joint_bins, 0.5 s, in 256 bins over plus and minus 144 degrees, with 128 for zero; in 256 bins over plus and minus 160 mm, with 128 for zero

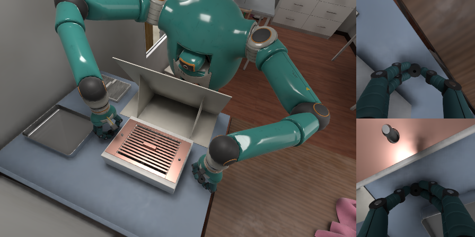R joints 120 56 -105 90 -77 66 -107, 553 -160 20, -1 -1 -100, 95 -31 -1, 18, tips 0 -19 146, 12 14 146, -12 17 146. L joints 87 63 -59 91 -98 88 101, 555 241 17, 0 -1 -100, 59 81 -1, 18, tips 0 18 145, 12 -18 147, -12 -17 146. Torso joints 392. Base. Camera 784 192 606, -58 -20 -79, -44 89 10

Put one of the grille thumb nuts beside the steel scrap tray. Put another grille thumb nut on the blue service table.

128 128 128 128 128 128 128 58 128 114 131 128 141 130 128 141 131 128 128 128 128 128 128 128 58 128 142 131 128 116 131 128 117 131 128 128 128 128
